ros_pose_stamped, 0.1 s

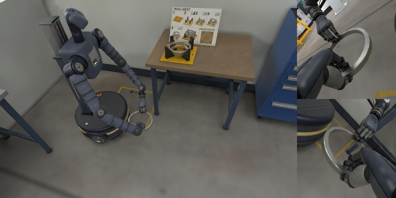R 440 -247 289, -2 14 -99, -7 99 14, 9, tips 16 35 124, 23 58 126, 4 59 126, -12 64 121, -26 54 109. L 425 -32 290, 1 -14 -99, -7 99 -14, 9, tips 15 -34 124, 21 -57 126, 5 -59 126, -12 -64 121, -27 -53 109. Base. Camera 743 -1124 1624, -15 68 -72, 99 13 -8
right_pose: {position: {x: 0.4398, y: -0.2466, z: 0.2892}, orientation: {x: 0.036, y: -0.997, z: -0.069, w: 0.005}}
right_gripper: {position: 0.0090}
right_thumb: {thumb_x: 0.0160, thumb_y: 0.0347, thumb_z: 0.1243}
right_index: {index_x: 0.0227, index_y: 0.0581, index_z: 0.1257}
right_middle: {middle_x: 0.0037, middle_y: 0.0594, middle_z: 0.1257}
right_ring: {ring_x: -0.0117, ring_y: 0.0637, ring_z: 0.1212}
right_little: {little_x: -0.0260, little_y: 0.0537, little_z: 0.1091}
left_pose: {position: {x: 0.4255, y: -0.0323, z: 0.2901}, orientation: {x: -0.038, y: 0.997, z: -0.069, w: 0.004}}
left_gripper: {position: 0.0091}
left_thumb: {thumb_x: 0.0151, thumb_y: -0.0341, thumb_z: 0.1238}
left_index: {index_x: 0.0210, index_y: -0.0574, index_z: 0.1263}
left_middle: {middle_x: 0.0048, middle_y: -0.0590, middle_z: 0.1257}
left_ring: {ring_x: -0.0120, ring_y: -0.0640, ring_z: 0.1210}
left_little: {little_x: -0.0272, little_y: -0.0526, little_z: 0.1093}
base: {forward: 0.0000, left: 0.0000, turn_left: 0.000}

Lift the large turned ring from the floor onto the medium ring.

right_pose: {position: {x: 0.4372, y: -0.2391, z: 0.3020}, orientation: {x: 0.033, y: -0.997, z: -0.069, w: 0.005}}
right_gripper: {position: 0.0000}
right_thumb: {thumb_x: 0.0198, thumb_y: 0.0693, thumb_z: 0.1069}
right_index: {index_x: 0.0203, index_y: 0.0387, index_z: 0.1173}
right_middle: {middle_x: 0.0042, middle_y: 0.0487, middle_z: 0.1206}
right_ring: {ring_x: -0.0119, ring_y: 0.0594, ring_z: 0.1199}
right_little: {little_x: -0.0266, little_y: 0.0538, little_z: 0.1092}
left_pose: {position: {x: 0.4226, y: -0.0223, z: 0.3025}, orientation: {x: -0.033, y: 0.997, z: -0.069, w: 0.004}}
left_gripper: {position: 0.0000}
left_thumb: {thumb_x: 0.0171, thumb_y: -0.0672, thumb_z: 0.1078}
left_index: {index_x: 0.0191, index_y: -0.0348, index_z: 0.1156}
left_middle: {middle_x: 0.0049, middle_y: -0.0485, middle_z: 0.1205}
left_ring: {ring_x: -0.0118, ring_y: -0.0601, ring_z: 0.1199}
left_little: {little_x: -0.0273, little_y: -0.0525, little_z: 0.1093}
